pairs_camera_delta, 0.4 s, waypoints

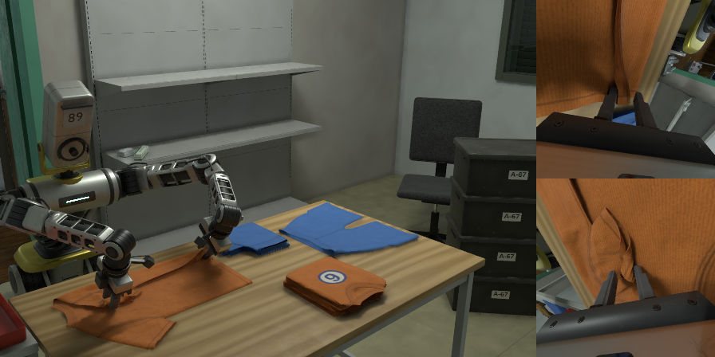R -418 321 1462, -27 77 58, 59 61 -53, 31. L -201 229 1747, -42 58 70, -50 -79 36, 30. Base. Camera 778, 0 -95 -30

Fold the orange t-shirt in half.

R: position x=+1 y=+1 z=-2 rotation rx=-0.4 ry=+0.1 rz=-0.4 | L: position x=+2 y=+1 z=-2 rotation rx=-0.4 ry=+0.1 rz=-0.4 | base forward=+0 left=+0 turn_left=+0.0
